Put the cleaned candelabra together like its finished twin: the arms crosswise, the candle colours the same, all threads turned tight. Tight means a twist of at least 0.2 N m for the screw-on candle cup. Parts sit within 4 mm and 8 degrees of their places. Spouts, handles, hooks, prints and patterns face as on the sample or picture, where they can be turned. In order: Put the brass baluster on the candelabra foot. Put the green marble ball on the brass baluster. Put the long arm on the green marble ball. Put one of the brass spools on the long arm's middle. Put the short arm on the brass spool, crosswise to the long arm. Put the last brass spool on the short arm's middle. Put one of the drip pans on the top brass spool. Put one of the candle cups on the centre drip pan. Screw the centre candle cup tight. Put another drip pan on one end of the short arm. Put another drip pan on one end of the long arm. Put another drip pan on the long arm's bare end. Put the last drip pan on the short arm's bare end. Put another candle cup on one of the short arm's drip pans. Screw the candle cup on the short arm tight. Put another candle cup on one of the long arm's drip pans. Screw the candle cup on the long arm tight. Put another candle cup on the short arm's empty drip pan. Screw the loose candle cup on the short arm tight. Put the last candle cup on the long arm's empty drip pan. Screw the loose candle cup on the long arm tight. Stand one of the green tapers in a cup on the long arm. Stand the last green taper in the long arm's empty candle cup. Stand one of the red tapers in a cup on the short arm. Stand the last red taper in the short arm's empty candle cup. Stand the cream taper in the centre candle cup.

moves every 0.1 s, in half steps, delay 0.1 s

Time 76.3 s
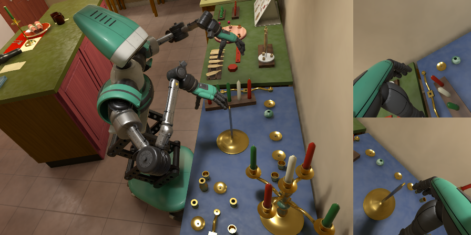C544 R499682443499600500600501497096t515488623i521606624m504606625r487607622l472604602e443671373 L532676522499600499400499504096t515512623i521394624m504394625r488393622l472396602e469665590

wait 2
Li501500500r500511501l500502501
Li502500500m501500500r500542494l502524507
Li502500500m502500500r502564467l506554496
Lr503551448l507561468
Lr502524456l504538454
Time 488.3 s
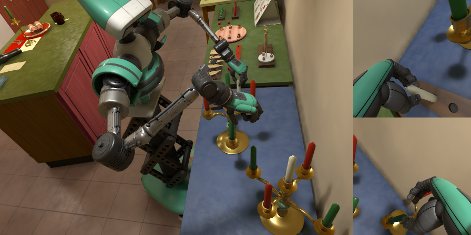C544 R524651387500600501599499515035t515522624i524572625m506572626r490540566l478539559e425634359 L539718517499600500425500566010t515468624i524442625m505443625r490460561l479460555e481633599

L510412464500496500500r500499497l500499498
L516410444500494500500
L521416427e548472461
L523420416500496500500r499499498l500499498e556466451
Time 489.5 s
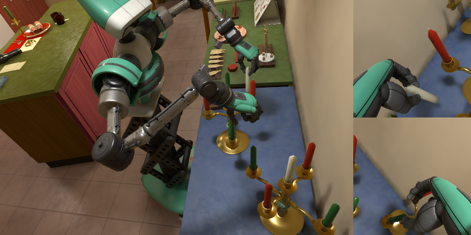C544 R524651387500600500599500515035t515522624i524572625m506572626r490540566l478539559e425633359 L544670474499600500419500559010t515468624i524442625m505443625r490457555l478458551e502616574

L449424430500494500500
L439426434498494500500
L434426437
L431430435500496500500e499450437
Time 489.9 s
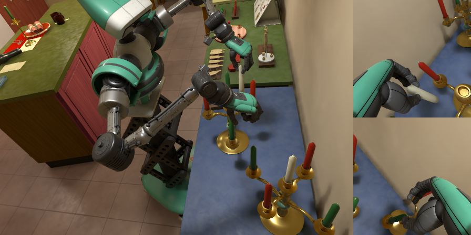C544 R524651387500600500599499515035t515522624i524572625m506572626r490540566l478539559e425633359 L533655460499600499417500555010t515468624i524442625m505443625r490457555l478458551e504607562

L434442439500494500500e497454438
L439462444e496464442
L454482460500498500500
L478494480
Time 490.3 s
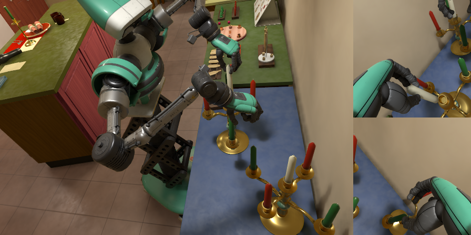C544 R524651387500600500599499515035t515522624i524572625m506572626r490540566l478539559e425633359 L520645448500600500415500553010t515468624i524442625m505443625r490457555l478458551e504598550

hold
hold
hold
hold
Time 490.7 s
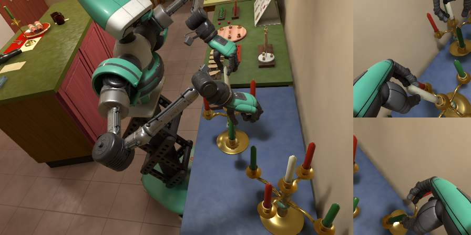C544 R524650387500600500599499515035t515522624i524572625m506572626r490540566l478539559e425633359 L518645447500600500415500553010t515468624i524442625m505443625r490457556l478458551e503597547

hold
L498516500498500500500
L498532502496498503500
L501538504
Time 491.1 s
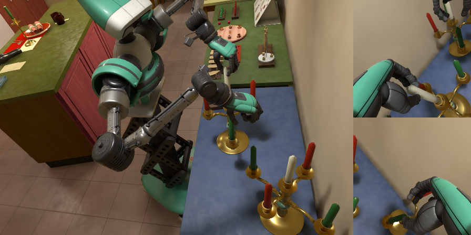C544 R524651387501600501599499515035t515522624i524572625m506572626r490540566l478539559e425633359 L518647447499600499415500553010t515468624i524442625m505443625r490457555l478458551e504598547

L500530502498500500500
L500522500
L500516500
L500512500
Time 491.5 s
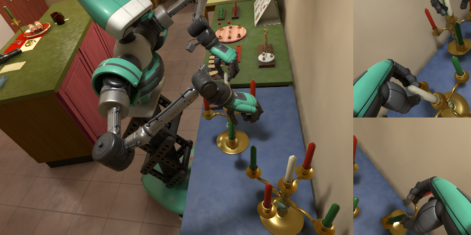C544 R524651387500600500599499515035t515522624i524572625m506572626r490540566l478539559e425633359 L518653447499600498415500552010t515468624i524442625m505443625r490457555l478458551e505601548

L500512500
hold
hold
hold
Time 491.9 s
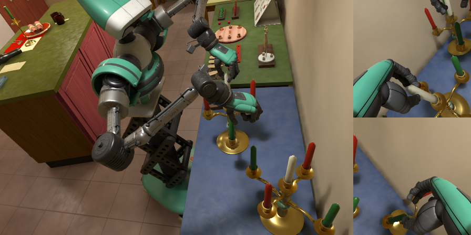C544 R524650387501600500599499515035t515522624i524572625m506572626r490540566l478539559e425633359 L518653447499600497415501552010t515468624i524442625m505443625r490457555l478458551e505601548

L498504500t500489497i498506498m500505498
L498500500t500501500i500501500m500501500
Li500499500m500499500
L500504498t500501500i500498500m500498500
L500516498505500505500t500501500i500497500m500498500
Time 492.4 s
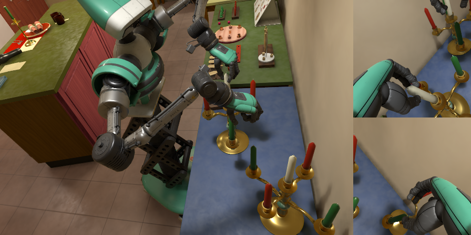C544 R524651387500600501599499515035t515522624i524572625m506572626r490540566l478539559e425634359 L518653447499600498415500552014t515470624i524441626m505442626r490457555l478458551e505601548

L500528498510500510500t500502500i500497500m500497500e503502483
L502544498515500516500t500506500i500492500m500490500r500502504l500501503
L502554498515500516500t500505500m501489499
L502558498512500512500t501502500m501494500r500502507l501502506
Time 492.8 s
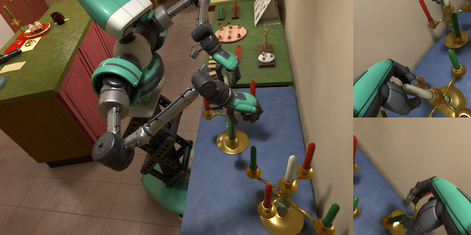C544 R524650387501600500599499515035t515522624i524572625m506572626r490540566l478539559e425633359 L518660447491599505415490552024t514474624i524435626m505435625r490458557l478459552e506602545

L502554500507500507500r500500504
L500546500r500500504l500500503
L500540500m500501500r500500502l500500502
L498538500r500500502l500500502
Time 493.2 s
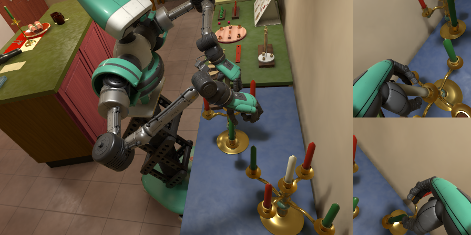C544 R524651387501600500599499515035t515522624i524572625m506572626r490540566l478539559e425633359 L518670447487599510416484551028t515475624i524432626m506431625r490459563l478460557e508607541

L498542500r500500502e503510495
L498546500
R502500500 L500542502t500499500r500501501
L500534502r500501501
